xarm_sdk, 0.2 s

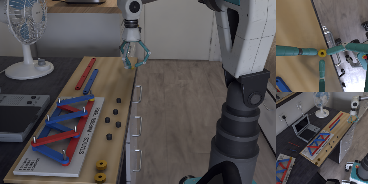R 291 -459 1, 0 0 -100, -44 90 0, 25, tips 0 -19 167, 16 9 167, -16 9 167. Base. Camera 495 778 513, -16 -88 -44, -98 19 0
arm.set_servo_cartesian([291.3, -459.0, 0.8, -179.9, -0.1, -153.8])
arm.set_gripper_position(120)
arm.move_thumb(0.0, -18.7, 166.9)
arm.move_index(16.2, 9.4, 167.0)
arm.move_middle(-16.2, 9.4, 166.7)
base.move(0.0, 0.0, 0.0)

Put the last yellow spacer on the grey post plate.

arm.set_servo_cartesian([291.3, -458.9, -7.4, -179.9, 0.0, -153.8])
arm.set_gripper_position(126)
arm.move_thumb(0.0, -19.8, 168.0)
arm.move_index(16.7, 9.6, 168.1)
arm.move_middle(-16.8, 9.8, 167.8)
